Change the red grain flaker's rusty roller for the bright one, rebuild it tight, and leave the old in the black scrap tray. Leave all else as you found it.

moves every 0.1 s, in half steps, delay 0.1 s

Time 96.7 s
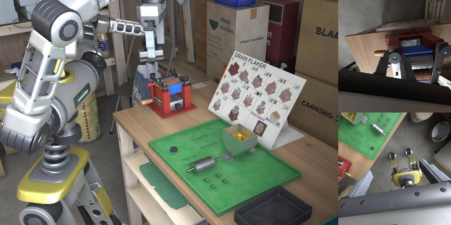C528 R487583489500600500482500402110e436549442 L472668648500600500596500527026e410594617

L500500500500380500500
L500500500500380500500e508486497
L500500500500380500500
L500500500500380500500
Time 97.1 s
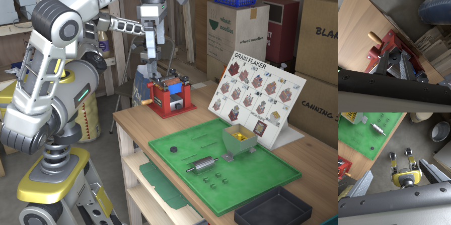C528 R487583489500600500482500402110e436549442 L472668648500600500540500592026e412590616

L500500500500406500500
L500500500500454500500
L500500500500488500500
hold
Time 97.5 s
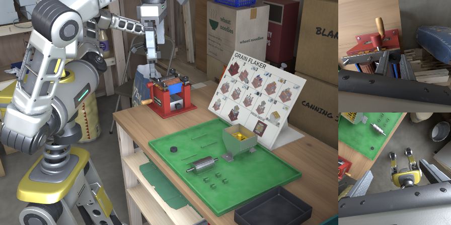C528 R487583489500600500482500402110e436549442 L472668648500600500488500599026e413587615

hold
L500500500500500500511
hold
hold
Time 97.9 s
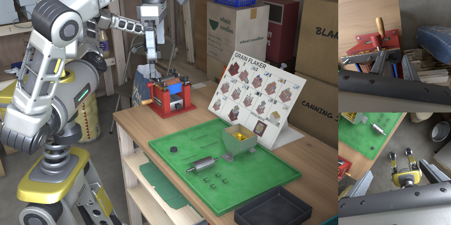C528 R487583489500600500482500402110e436549442 L472668648500600500487500599037e413587615

hold
L500500500500524500500e494510503
L500500500500568500500
L500500500500600500500
L500500500500608500500
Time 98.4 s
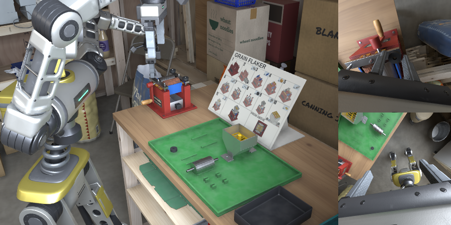C528 R487583489500600500482500402110e436549442 L472668648500600500510500600037e412589616

L500500500500610500500e491520506
L500500500500612500500
L500502500502612500500
L500500500502610500500
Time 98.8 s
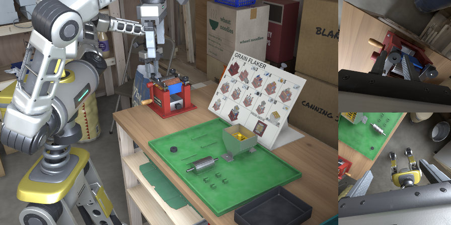C528 R487583489500600500482500402110e437549442 L472668648500600500579500561037e411592617

L500500500500610500500e495518505
L500500500500610500500
L500500502500610500500
L500500500500610500500
